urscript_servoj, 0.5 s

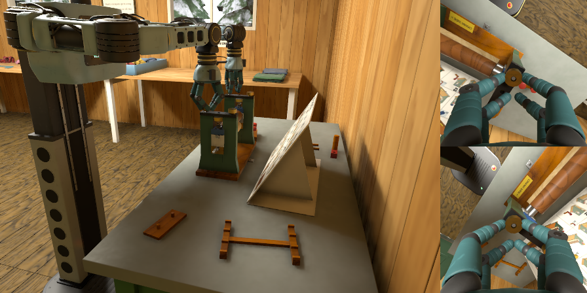R joints 85 10 -86 83 -95 92 -147, 462 36 246, 0 0 -100, 77 64 0, 22, tips 18 -19 131, 19 19 131, -19 8 128, -19 -6 128. L joints 86 70 -87 101 -92 90 151, 466 359 245, 0 0 -100, -50 87 0, 21, tips 19 18 131, 19 -19 131, -19 -12 129, -19 9 129. Torso joints 766. Base. Camera 778 -890 481, -26 90 -36, 96 29 1
servoj([1.4866, 0.1721, -1.4939, 1.4497, -1.6618, 1.6131, -2.5669]) # right
rq_move(206) # right
set_thumb([0.018, -0.019, 0.131]) # right
set_index([0.019, 0.019, 0.131]) # right
set_middle([-0.019, 0.008, 0.128]) # right
set_ring([-0.019, -0.006, 0.128]) # right
servoj([1.5064, 1.2210, -1.5127, 1.7668, -1.5978, 1.5767, 2.6360]) # left
rq_move(206) # left
set_thumb([0.019, 0.018, 0.131]) # left
set_index([0.019, -0.019, 0.131]) # left
set_middle([-0.019, -0.012, 0.129]) # left
set_ring([-0.019, 0.009, 0.129]) # left
set_torso([0.766])
set_base([0.000, 0.000, 0.0000])

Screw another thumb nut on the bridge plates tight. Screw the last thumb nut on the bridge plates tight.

servoj([1.4339, 0.2014, -1.4412, 1.5592, -1.7070, 1.6593, -1.1923]) # right
rq_move(241) # right
set_thumb([0.019, -0.001, 0.124]) # right
set_index([0.019, -0.008, 0.119]) # right
set_middle([-0.019, -0.006, 0.120]) # right
set_ring([-0.019, 0.008, 0.120]) # right
servoj([1.5231, 1.1933, -1.5334, 1.8111, -1.5958, 1.5753, 1.3955]) # left
rq_move(243) # left
set_thumb([0.019, 0.001, 0.124]) # left
set_index([0.019, 0.006, 0.120]) # left
set_middle([-0.019, 0.005, 0.121]) # left
set_ring([-0.019, -0.007, 0.121]) # left
set_base([0.000, 0.000, 0.0001])
